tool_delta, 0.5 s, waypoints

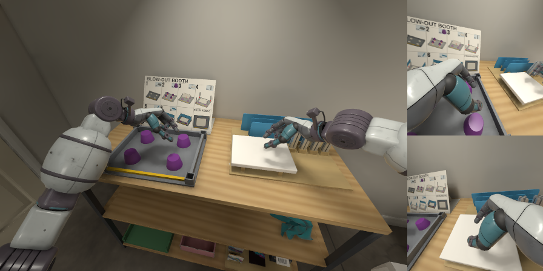R 257 389 506, -64 75 16, 24 0 97, 25, tips 22 26 153, 22 90 155, 9 55 93. L -131 385 546, 67 73 -14, -21 0 -98, 25, tips 21 -26 154, 22 -90 155, 9 -54 93. Base. Head -9 36. Camera 533, 0 59 81, 100 0 0

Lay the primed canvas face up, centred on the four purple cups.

R399536443504508497499t500500500i500500500m500500500 L608450623504505496501t500500500i500500500m499500500 B500500500 E499500
